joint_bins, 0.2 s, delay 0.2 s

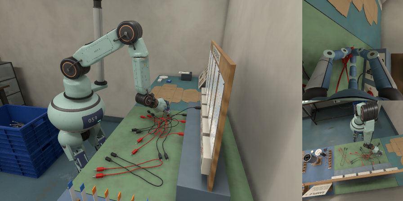R joints -22 49 121 -58 -53 62, 372 355 46, 16 82 -55, 91 10 41, 4, tips 0 -12 145, 4 2 142, -11 8 146. Torso joints 283. Base. Camera 860 -543 556, -52 75 -40, 82 57 -1

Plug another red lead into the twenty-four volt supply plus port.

116 129 131 172 121 122 21 128 131 126 125 126 125 131 126 124 128 128 128 128
